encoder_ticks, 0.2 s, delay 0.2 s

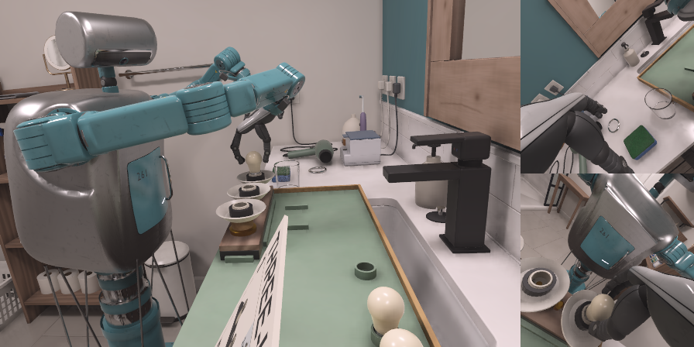R joints 106 -7 -86 54 130 -108 -104, 424 54 152, -1 1 -100, -99 11 1, 52, tips 15 14 124, 24 80 126, 7 81 126. L joints 124 81 -83 129 -95 87 -132, 428 333 227, 0 0 -100, -100 0 0, 96, tips 15 12 123, 21 -106 124, 4 -106 125. Torso joints 256. Base. Camera 567 -836 368, -14 95 -28, 99 11 -9
3258,1967,1066,2665,3529,824,862,52,15,14,124,24,80,126,7,81,126,3460,2975,1100,3518,965,3034,543,96,15,12,123,21,-106,124,4,-106,125,256,0,0,2048

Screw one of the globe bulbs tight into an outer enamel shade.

3274,1940,1038,2630,3537,794,791,52,15,14,125,24,80,126,6,80,126,3459,2976,1099,3518,964,3033,543,96,15,12,123,21,-106,124,4,-106,125,256,0,0,2048
